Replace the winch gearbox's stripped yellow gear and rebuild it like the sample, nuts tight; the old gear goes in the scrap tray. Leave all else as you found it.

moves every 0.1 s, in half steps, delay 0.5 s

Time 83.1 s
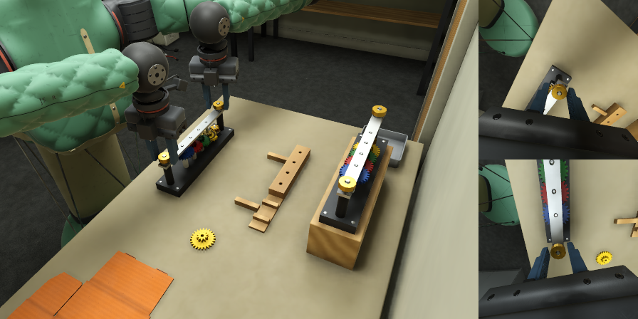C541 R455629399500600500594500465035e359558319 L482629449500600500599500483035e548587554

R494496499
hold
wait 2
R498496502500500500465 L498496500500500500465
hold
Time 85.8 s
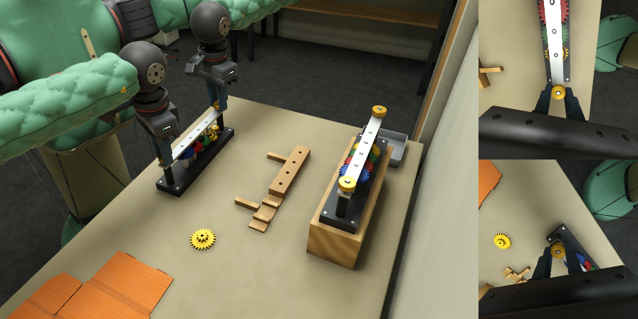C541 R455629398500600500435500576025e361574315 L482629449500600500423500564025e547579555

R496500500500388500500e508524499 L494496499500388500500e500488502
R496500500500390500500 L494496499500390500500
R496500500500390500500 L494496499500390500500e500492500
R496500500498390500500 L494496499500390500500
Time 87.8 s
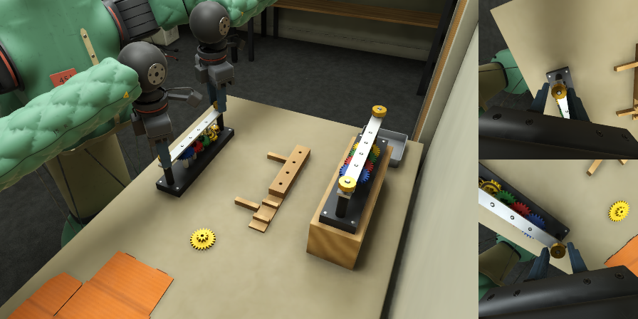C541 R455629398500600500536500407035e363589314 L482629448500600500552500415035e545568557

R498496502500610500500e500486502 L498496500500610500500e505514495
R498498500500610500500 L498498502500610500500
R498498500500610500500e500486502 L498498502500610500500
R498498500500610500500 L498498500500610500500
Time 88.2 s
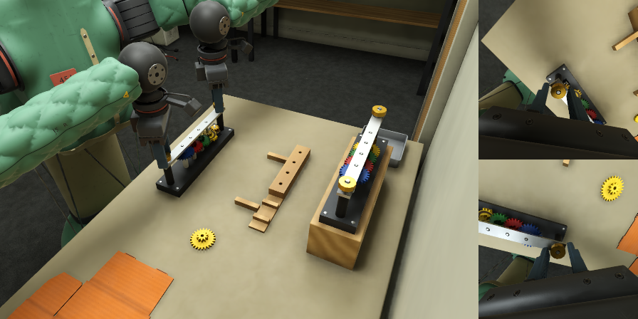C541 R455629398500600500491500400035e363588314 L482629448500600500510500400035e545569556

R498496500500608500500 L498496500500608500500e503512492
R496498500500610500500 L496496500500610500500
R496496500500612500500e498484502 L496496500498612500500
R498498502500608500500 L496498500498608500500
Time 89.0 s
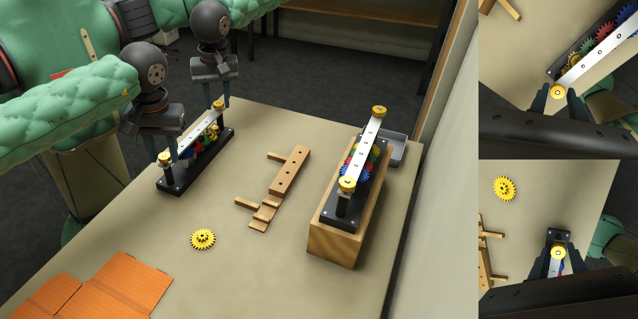C541 R455629398500600500405500530035e361578314 L482629448500600500401500512035e547576556

R498496500500610500500 L498498500500610500500
R496496501500610500500 L496498501500612500500
R496498500500610500500e500482504 L496498500500610500500e503514494
R498498500500612498500 L498496500500612500500
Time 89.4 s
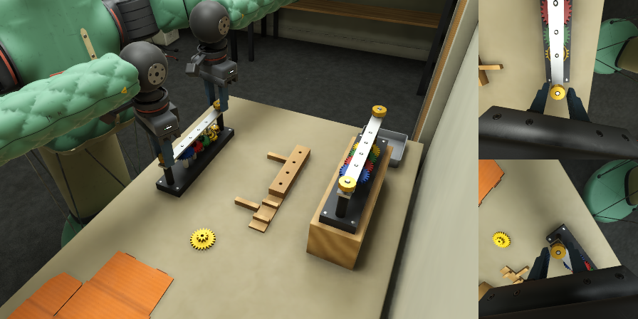C541 R455629398500600500448500585035e361575315 L482629448500600500433500574035e547578555

R498496502500610498500 L498496500498608498500
R496496501500608500500e501480506 L498498500498608500500e502516496
R498498500500608500500 L498498502500608500500
R498498500500608500500e501478506 L496496501500608500500
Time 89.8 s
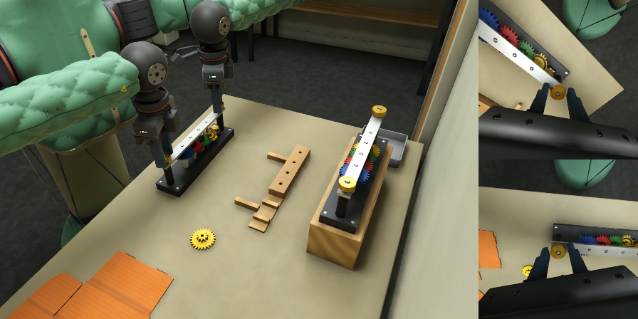C541 R455629398500600500529500596035e361570316 L482629449500600500511500599035e548581555

R498498500500608500500 L496498500500608500500
R496496500500602498500 L498498500500602500500e502512496
R498496500500564498500 L498498500500564500500
R496496500500522500500 L496496500500522498500
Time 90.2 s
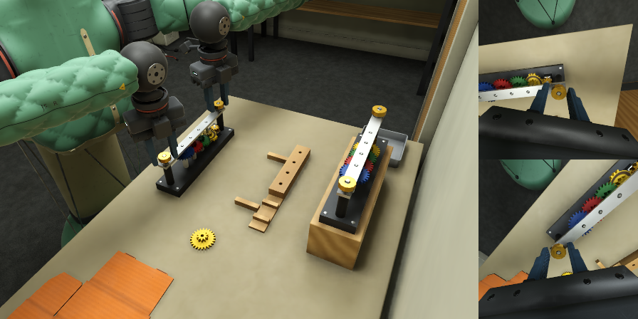C541 R455629398500600500591500542035e360564317 L482629448500600500582500558035e548584554

hold
R498498500 L498498500500500500500
hold
R498498502500500500465 L498496500500500500465
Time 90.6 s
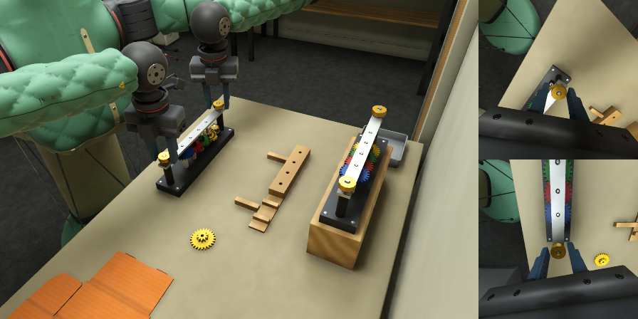C541 R455629398500600500595500468035e359558318 L482629449500600500599500486035e548586554

hold
hold
hold
R496496500500492500500 L494498501500492500500
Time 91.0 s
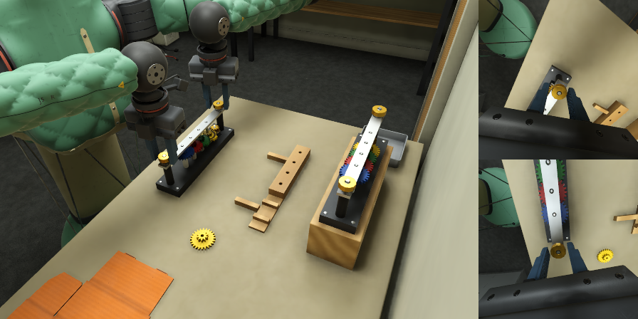C541 R455629398500600500593500464035e359558319 L482629448500600500598500481035e548586553

R496496500500454500500 L494498501500452500500
R496496500500412500500e505526493 L494498501500412500500
R496496500500394500500 L494498501500394500500
R498498500500390500500e507532493 L494498501500390500500e500490500
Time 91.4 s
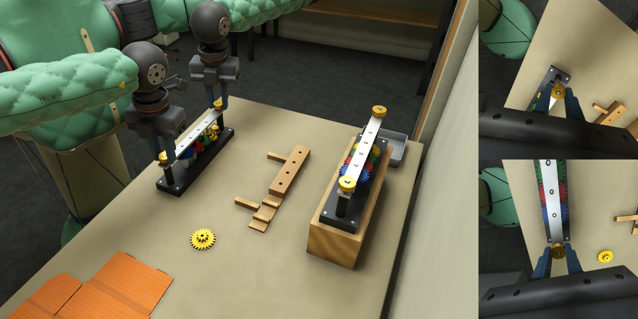C541 R455629399500600500593500464025e359558319 L482629448500600500598500481025e548586554

R498498500500390500500 L494498501500390500500
R498498500500388500500e507532493 L494498501500388500500
R498498500500390500500 L494496501500388500500e498492498
R498498500500390500500 L494496501500388500500
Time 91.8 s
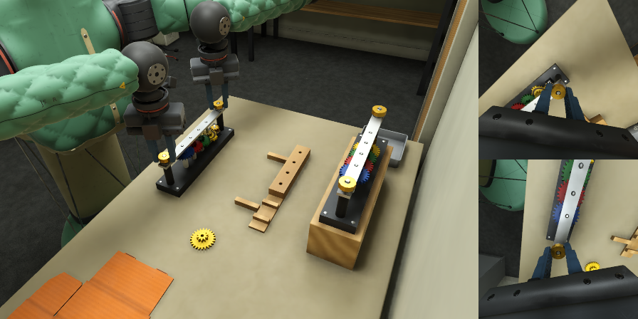C541 R455629399500600500600500508025e359560318 L482629448500600500597500526025e548585554

R498498500500392500500 L494496501500390500500e498486500
R498498500500390500500 L494496499500388500500
R498498500500388500500e508526497 L494496499500388500500
R498498500500390500500 L494496499500388500500
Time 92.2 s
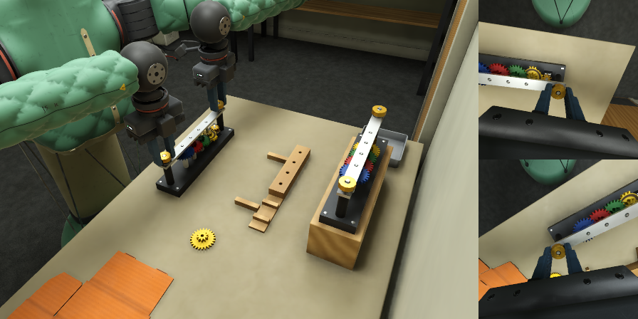C541 R455629398500600500560500580025e360566317 L482629448500600500545500589025e548583554

R498498500500392500500 L494496499500390500500e499490496
R498498500500390500500 L494496499500390500500
R498498502500390500500e508524499 L494496499500388500500e499486496
R498498502500388500500 L494496499500386500500
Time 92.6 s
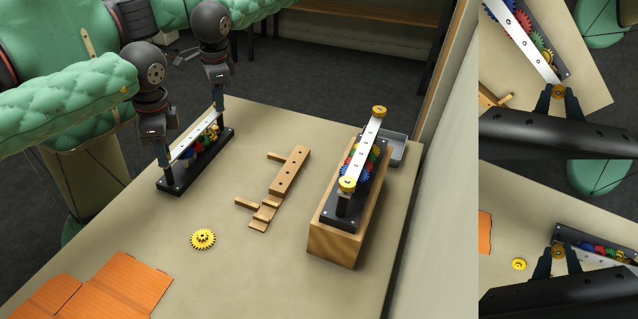C541 R455629398500600500481500598025e360572315 L482629448500600500464500593025e547580555

R498498502500388500500 L494496499500388500500
R498498502500392500500e508524499 L494496499500390500500e499488496
R498498502500392500500 L494496499500390500500
R496498501500388500500e506522499 L494496499500388500500
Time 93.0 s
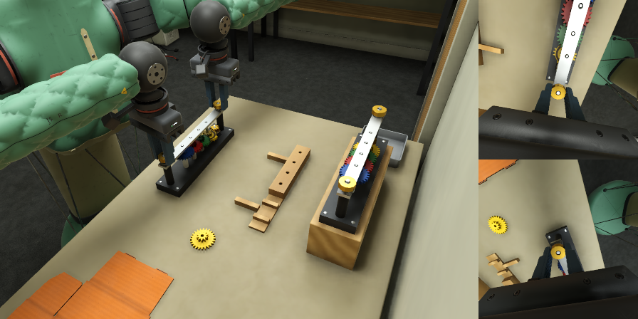C541 R455629398500600500415500552025e361577315 L482629449500600500407500536025e547577556

R496498501500388500500 L494496499500388500500
R496498501500390500500 L494496499500390500500e499488496
R496498501500390500500 L494496499500390500500
R496498501500392500500e506522499 L494496499500390500500e500488500
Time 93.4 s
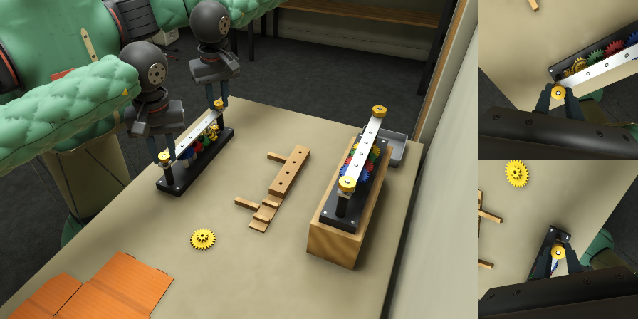C541 R455629398500600500404500472025e362581314 L482629449500600500411500455025e546574556

R496498500500392500500 L494496499500390500500
R496498500500398500500 L494496501500398500500e498490498
R496500500500438500500 L494496501500436500500
R496500500500478500500 L494496501500474500500
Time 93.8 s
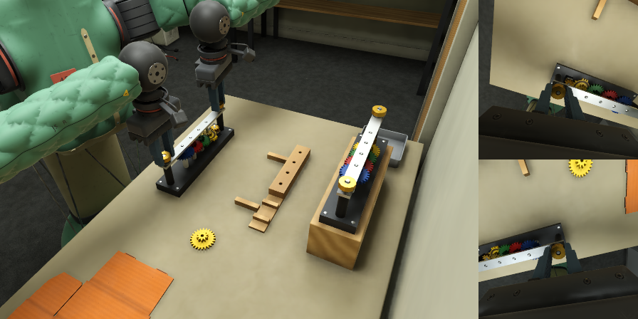C541 R455629398500600500458500409025e363585314 L482629448500600500474500403025e546571556

hold
hold
R496500500500500500510 L494496499500500500510
hold
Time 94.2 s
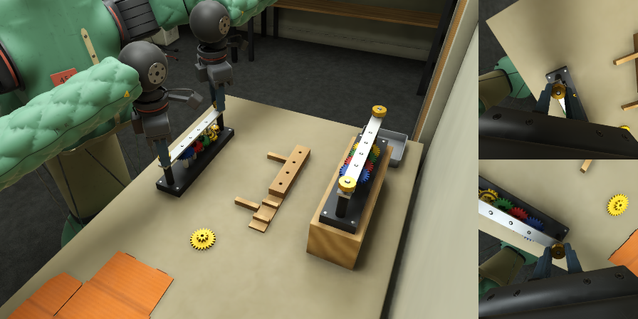C541 R455629398500600500532500405025e363589314 L482629448500600500548500412025e545568556

hold
L498498502
R498496500500508500500 L500498502500508500500
R498496502500548500500e500494500 L498498500500546500500
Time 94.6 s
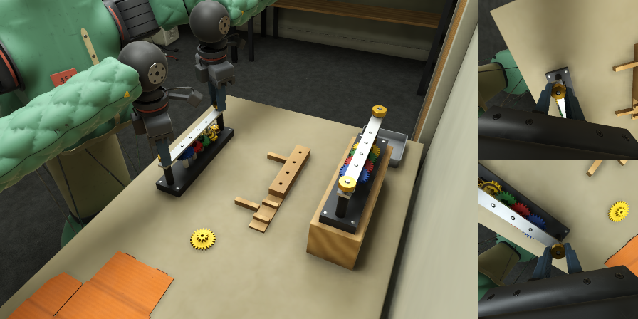C541 R455629398500600500536500407025e364589314 L482629448500600500552500415025e545567556

R498498502500588500500 L498496500500588500500
R498498500500606500500e498486502 L498496500500608500500e506520497
R498498500500610500500 L498498500500610500500
R498496500500610500500e498486502 L496498500500608500500e505516493
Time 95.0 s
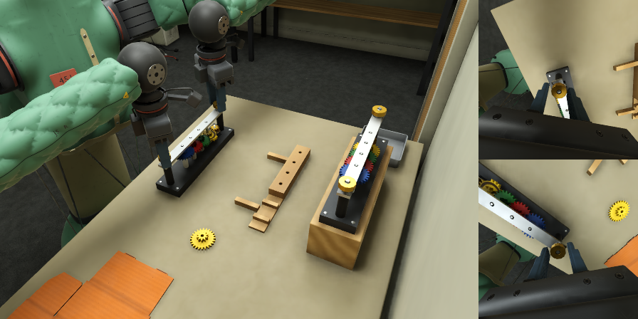C541 R455629398500600500535500406035e363590314 L482629448500600500552500414035e545567556

R496498500500610500500 L496498500500610500500
R496496500500610500500e498486502 L496498500500610500500e505516495
R498496502500610500500 L498498500500608500500
R498498502500610500500 L498496502500610500500e503514494
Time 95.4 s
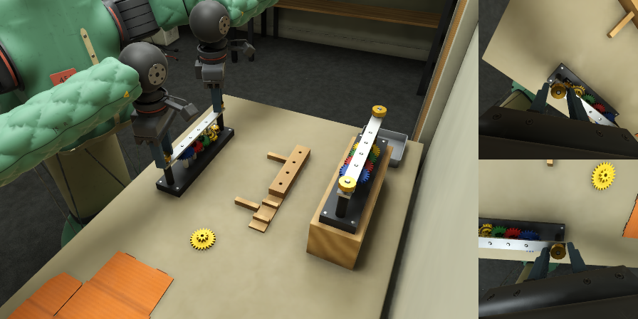C541 R455629398500600500471500404035e363587314 L482629448500600500489500401035e545570557

R498498500500608500500 L498496502500608500500
R498496500500612500500e498480502 L496496500500612498500
R498498500500610500500 L496498500500610498500
R496498500500608500500 L498498500500610500500e504516497
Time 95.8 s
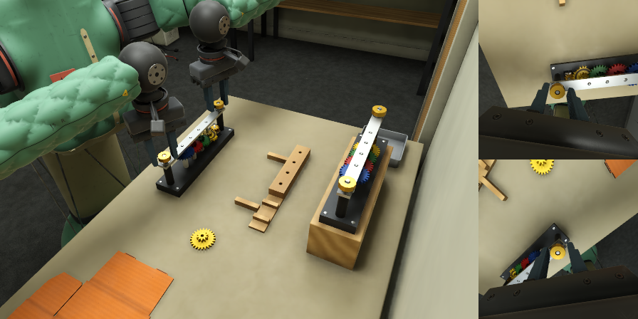C541 R455629398500600500409500458035e362583314 L482629448500600500419500442035e546573556

R496498500500610500500 L498498500500610500500
R498496502500610500500e501480504 L498498500500610500500
R498496502500608500500 L498498500500608500500
R498496500500610500500 L498496500500610500500e503516492
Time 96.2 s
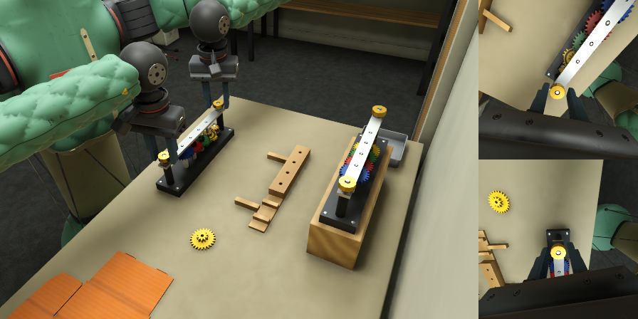C541 R455629398500600500408500539035e362578314 L482628448500600500402500521035e547576556

R498498500500610498500 L496498500500610500500
R498498500500610498500e500482504 L496498500500610500500e503514494
R496498500500608500500 L496498501498608500500
R498496502500612500500e501480504 L498496502498610500500
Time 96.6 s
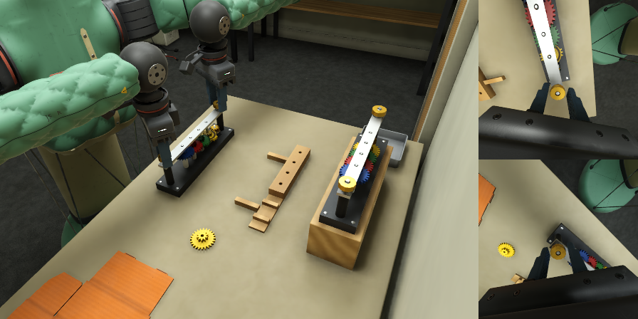C541 R455629398500600500477500597035e361572315 L482629448500600500460500592035e547580555

R498496502500610500500 L498496500500610498500
R498496500500612500500e499478506 L498496500500612498500e505510493
R496498498500608500500 L496498500500610500500
R496496500500610498500 L496498500500610500500
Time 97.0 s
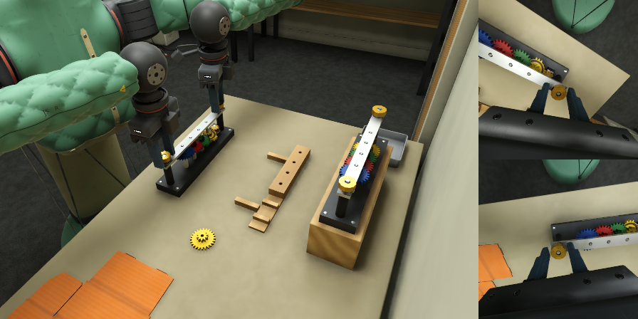C541 R455629398500600500548500588035e360568316 L482629448500600500532500595035e548581554

R498498502500604498500e499480506 L498498500500604500500e502516496
R498498502500564500500 L498498500500564500500
R498498500500522500500 L498496502500522500500
hold
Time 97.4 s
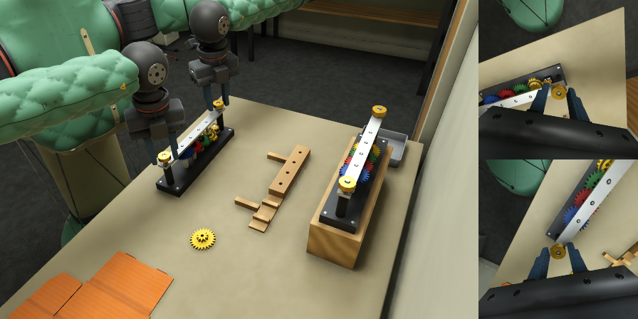C541 R455629398500600500599500513035e360561318 L482628448500600500595500531035e548585554

R496496500
hold
hold
R498498500500500500465 L498498500500500500465
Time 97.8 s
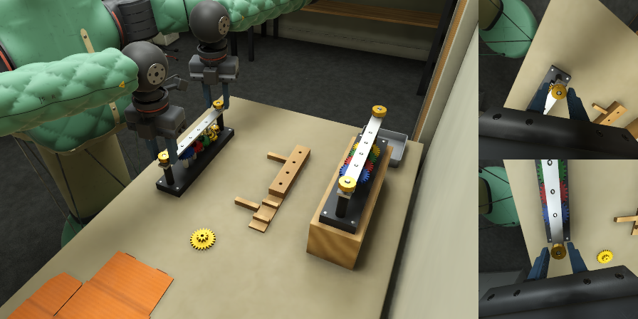C541 R455629399500600500593500464035e359558319 L482629449500600500598500482035e548586554

hold
hold
hold
hold
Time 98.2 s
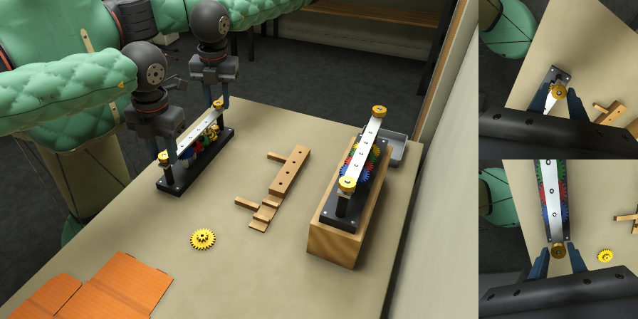C541 R455629398500600500593500464035e359558319 L482628449500600500598500481035e548586554

hold
R498498500500476500500 L494498499500476500500
R498498500500434500500 L494498499500436500500
R498498500500404500500e507530493 L494498499500408500500e502492498
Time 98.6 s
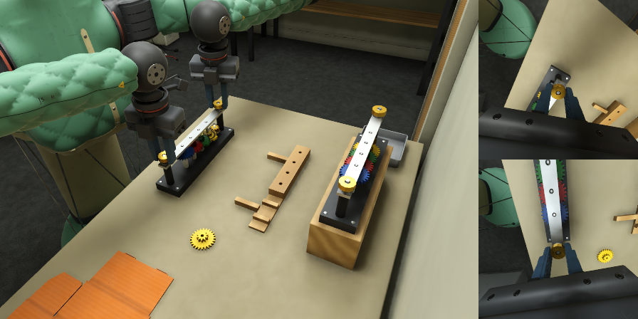C541 R455629398500600500593500464025e359558319 L482629448500600500598500481025e548586554

R498498502500396500500 L494498501500400500500
R498498502500394500500e509530493 L494498501500398500500
R498498502500394500500 L494498501500396500500
R496498500500394500500 L494498499500396500500e500488500
R496498500500394500500 L494498499500396500500
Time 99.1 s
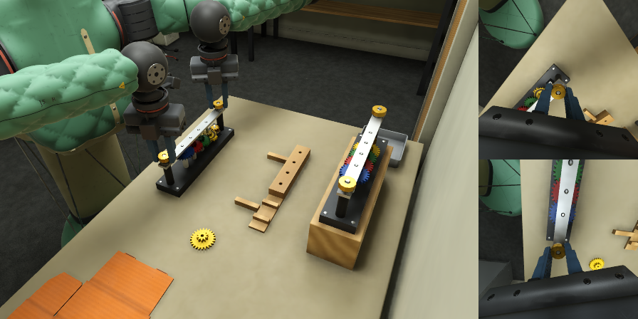C541 R455629398500600500600500496025e359560318 L482629448500600500599500513025e548586554

R496498500500392500500e505526495 L494498499500396500500
R496498500500394500500 L494498501500398500500
R496498500500394500500 L494498501500398500500
R496498500500394500500e508528497 L494498501500396500500e498490500
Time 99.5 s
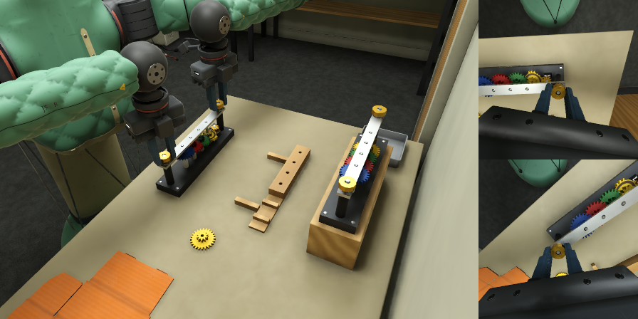C541 R455629398500600500573500569025e360565317 L482628448500600500562500578025e548583554

R496498500500396500500 L494498501500398500500
R496498500500396500500 L494498501500400500500
R496498500500394500500e508524497 L494498499500396500500e498492498
R496498500500396500500 L494498499500398500500
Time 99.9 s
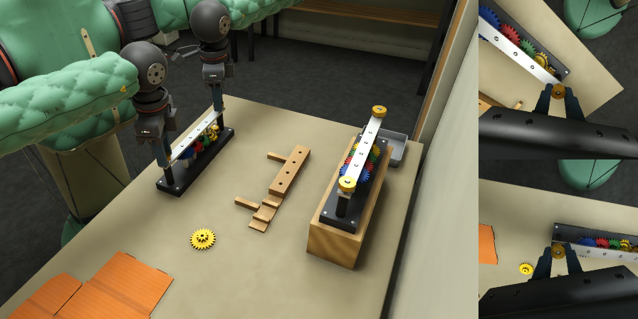C541 R455629398500600500500500600025e360570316 L482628448500600500489500599025e548581555

R496498500500396500500 L494498499500398500500e500490500
R496498500498392500500 L494498499500396500500
R496498500500394500500e508524499 L494498501500398500500
R498496500500394500500 L494498501500396500500
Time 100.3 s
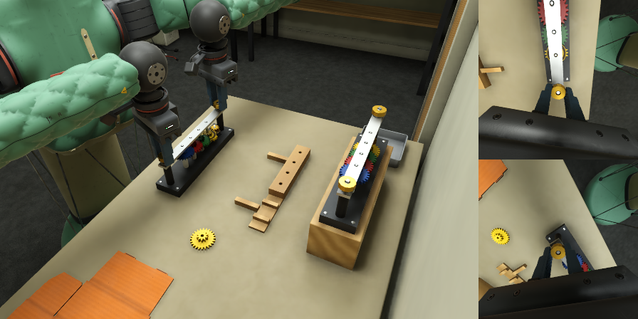C541 R455629398500600500428500569025e361576315 L482628448500600500423500564025e547578555

R498496500498396500500e508520499 L494498501500398500500e498490498
R498496500500394500500 L494498499500396500500
R498496500500396500500e506522499 L494500499500398500500
R498496500500394500500 L494500499500398500500e500490500
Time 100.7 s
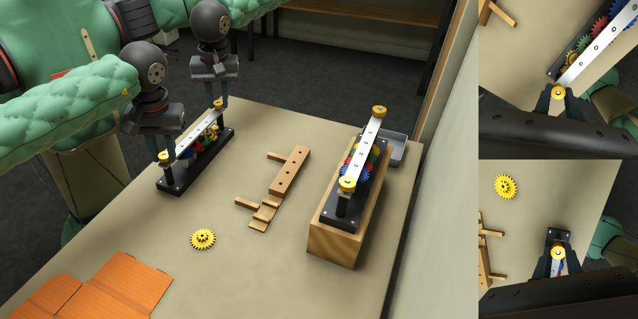C541 R455629398500600500400500496025e362580314 L482628448500600500400500492025e547575555

R498498500500416500500 L496500500500420500500
R496500500500462498500 L496500500500462500500
hold
R498496500500500500500
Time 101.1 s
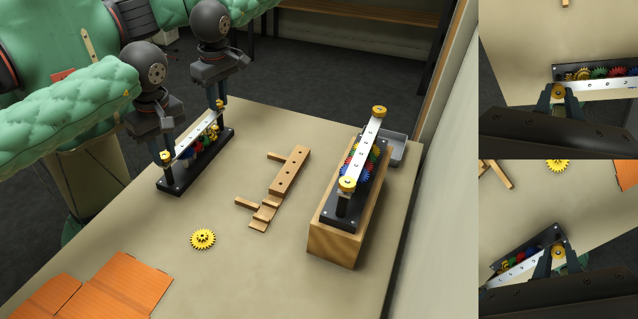C541 R455629398500600500433500426025e363584314 L482628448500600500434500425025e546572556

hold
R498488502 L496490501
R498472502 L496476501
R497456496500508500500 L496462503500506500500
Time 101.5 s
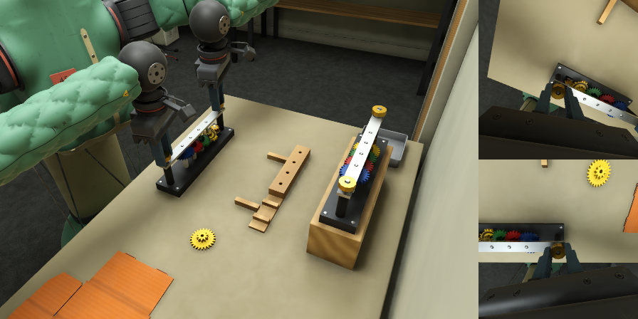C541 R455629398500600500475500403025e363587314 L482628448500600500474500403025e546570556

R494448487500524500500 L499454508500516500500
R490456465500536500500e470474496 L509458523500526500500
R490476434500540500500 L525478545500532500500
R488500416500540500500 L532500564500534500500
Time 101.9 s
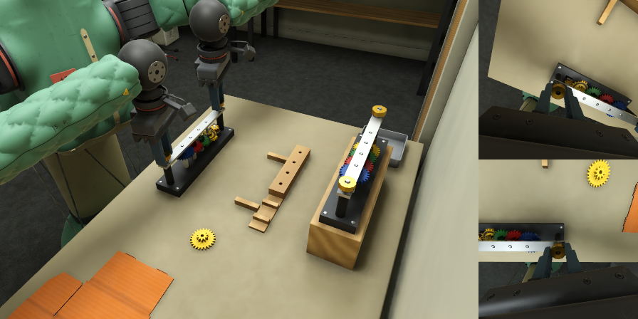C541 R455627398500600500474500403025e363586314 L482627449500600500474500403025e546570556

R485518407500540500500 L538522571500534500500e480544596
R485536411498540500500 L534542565500532500500e477544586
R488556422498542500500 L526560552500532500500
R492574438500542500500 L517572538502532498500
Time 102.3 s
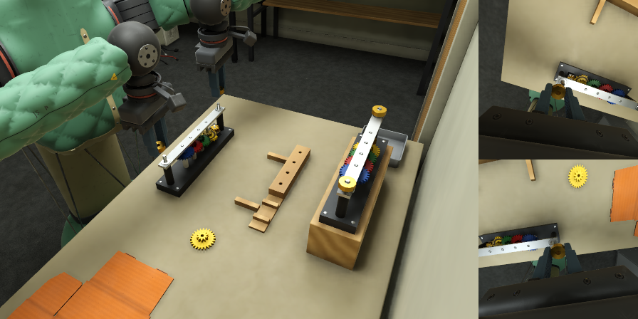C541 R454618393500600500456500410025e360580314 L484619452500600500461500408025e544568560

R493586457500540500500 L511580524502532498500
R495584475498536500500e486538496 L506576513500530500500
R495578489498532500500e494532499 L501566506500526500500e501520504
R496558498498522498500 L498548504498516500500e501516494
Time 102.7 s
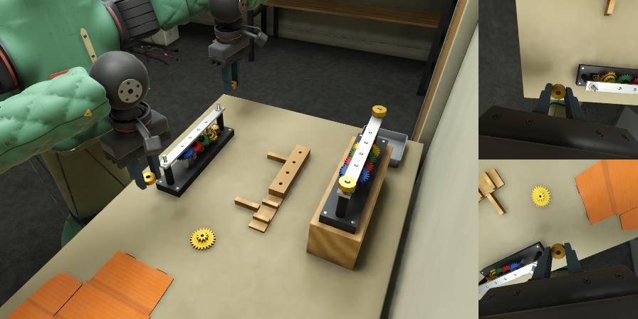C541 R452624373500600500430500428025e345584311 L492626467500600499438499421025e540577581

R496544500 L496536501
R498524502 L496520500
R498508502500500500500 L498506500500500498500
hold
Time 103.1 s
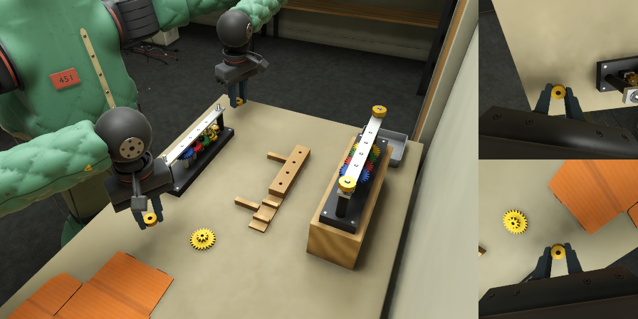C541 R451643365499600500412500452025e338592310 L494644472499600500422500438025e537587590

hold
R498498500500500500515 L498498500500500500515
hold
hold
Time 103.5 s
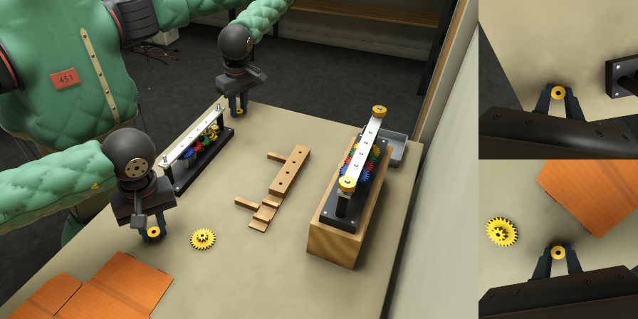C541 R451651365500600500409500458025e338597310 L494651472500600500419500442025e537589590

L498496500
L498484500
L498466500
L496446498500510500494
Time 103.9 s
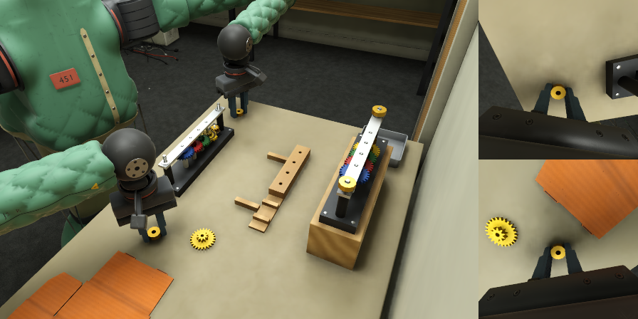C541 R451651365500600500409500458034e338597310 L494651472500600500419500442037e537589590

L493428493500526500500
L486418482500538500500
L478414465500542500500e519456444
L469424444500544500500e527448415
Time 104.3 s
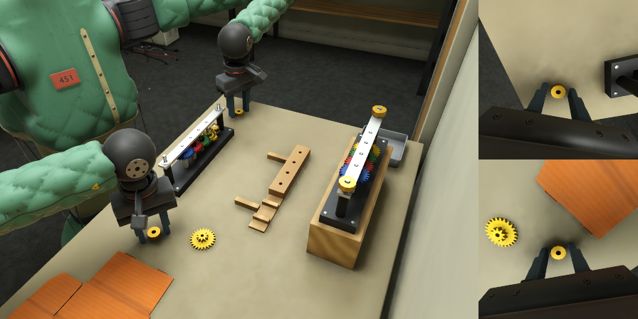C541 R451652365500600500409500458040e338597310 L494649472500600500419500442040e537589590

L459442428500544500500e530452389
L452462417502542500500e532460373
L450478413500542500500e524466368
L447488411500542500500
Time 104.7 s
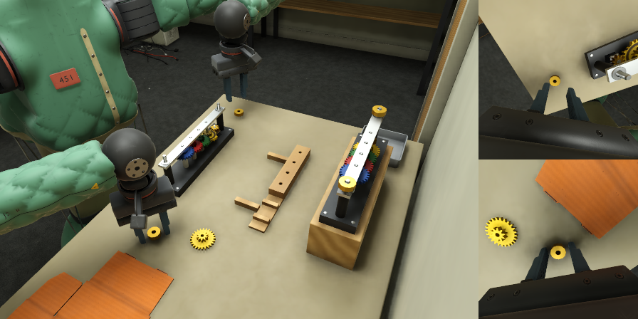C541 R451651365500600500409500458040e338597310 L493634469500600499408500460034e538585587

L447492411498542500500
L449498411498542500500
L450504413500542500500e502494373
L457518428500542500500e499504393
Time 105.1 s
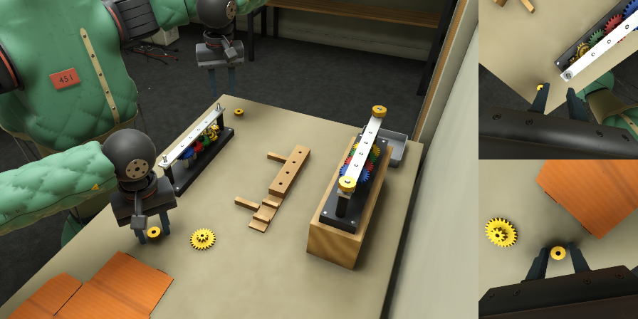C541 R451652365500600500409500458040e338597310 L484623453500600500400500492034e544573566

L471538454498538500500e501524430
L486548480498526500500e504534464
L497542496
L500526502
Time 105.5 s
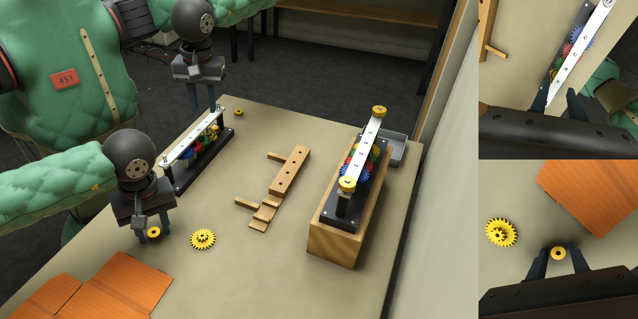C541 R451652365500600500409500458040e338597310 L473622433500600500403500525034e547569537

L500508502
hold
hold
L500498502
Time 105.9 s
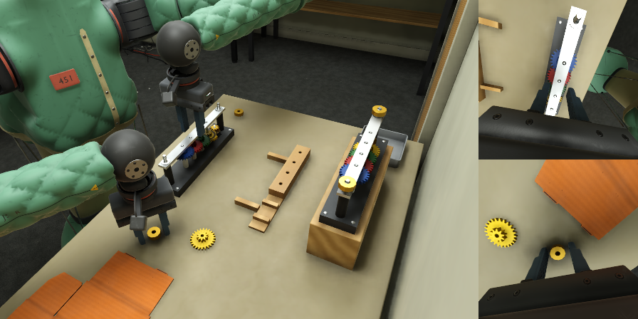C541 R451652364500600500409500458040e338597310 L468631423500600501412500547034e547571520

hold
hold
R501498504 L501498504
hold
R502496502
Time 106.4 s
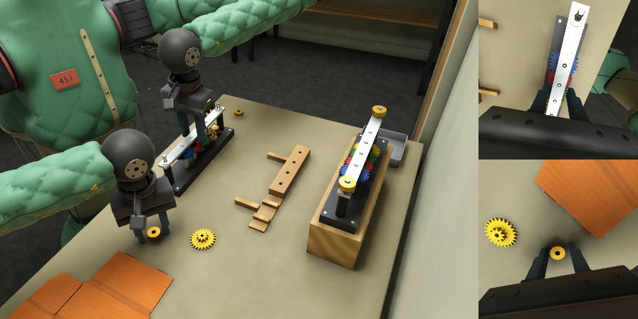C541 R451652364500600500409500458040e338597310 L468633423500600500412500547034e548573520

hold
hold
L500498502500502500466
hold
hold
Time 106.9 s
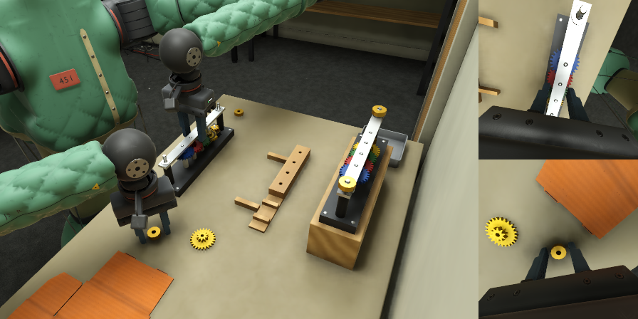C541 R451652365500600500409500458040e338597310 L469633423500600500412500547034e548573520

hold
hold
hold
R498494502 L498494502
